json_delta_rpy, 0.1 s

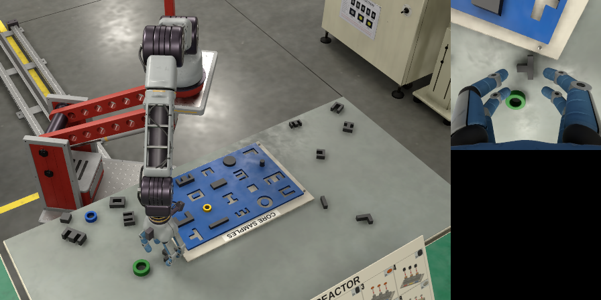R 348 -663 42, 0 1 -100, 87 -49 0, 58, tips 18 -37 146, 18 37 147, -18 36 147, -18 -37 147. Base. Camera 644 -1684 1443, -9 72 -69, 99 13 1

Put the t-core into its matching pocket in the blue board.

{"arm": {"position": {"x": 0.7, "y": 0.6, "z": -8.1}, "rotation": {"roll": 0.0, "pitch": 0.0, "yaw": 0.5}, "grip": 0.42, "thumb": {"thumb_x": 0.0, "thumb_y": 2.4, "thumb_z": 0.0}, "index": {"index_x": 0.0, "index_y": -4.4, "index_z": 0.0}, "middle": {"middle_x": 0.0, "middle_y": -2.6, "middle_z": 0.0}, "ring": {"ring_x": 0.0, "ring_y": 2.6, "ring_z": -0.1}}}
